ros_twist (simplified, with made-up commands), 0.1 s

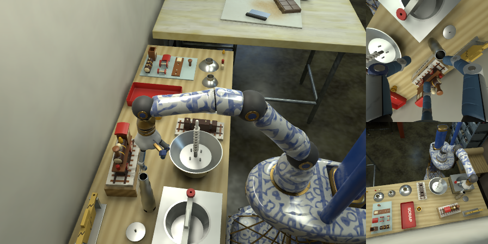R 612 91 332, 0 4 -100, 95 30 2, 74, tips 0 -45 146, 39 23 147, -39 23 147. Base. Camera 391 683 1212, 11 -66 -74, -99 -15 -1

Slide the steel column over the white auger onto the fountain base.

twist: {linear: {x: 0.067, y: 0.083, z: -0.077}, angular: {x: -0.11, y: 0.04, z: 0.95}}
gripper: {position: 0.075}
thumb: {thumb_x: 0.000, thumb_y: 0.000, thumb_z: 0.000}
index: {index_x: 0.000, index_y: 0.000, index_z: 0.000}
middle: {middle_x: 0.000, middle_y: 0.000, middle_z: 0.000}
cmd_vel: {linear: {x: 0.000, y: 0.000}, angular: {z: 0.00}}
